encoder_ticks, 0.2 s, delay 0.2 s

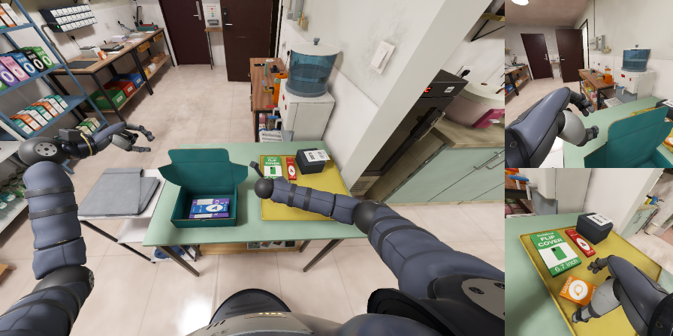R joints 44 27 -74 92 9 -97 134, 561 -167 847, 31 10 -95, 38 -92 3, 88, tips 15 -5 125, 23 98 126, 6 98 125, -10 41 66, -21 39 60. L joints 30 29 10 96 70 -75 4, 607 278 1126, 19 -66 -72, -93 10 -35, 26, tips 15 -26 124, 24 -67 125, 6 -68 125, -10 -40 66, -21 -39 60. Torso joints 779. Base. Head -8 48. Camera 128 -10 1489, 66 -9 -74, -13 -99 0
2550,2353,1209,3093,2147,947,3576,88,15,-5,125,23,98,126,6,98,125,-10,41,66,-21,39,60,2384,2378,2161,3141,2845,1193,2098,26,15,-26,124,24,-67,125,6,-68,125,-10,-40,66,-21,-39,60,779,0,0,2048,1962,2595

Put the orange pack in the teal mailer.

2532,2343,1203,3057,2129,980,3586,75,15,1,125,23,90,125,6,91,125,-10,41,65,-21,39,60,2384,2378,2161,3141,2845,1193,2098,26,15,-26,124,24,-67,125,7,-68,125,-11,-40,66,-20,-39,60,779,0,0,2048,1963,2594
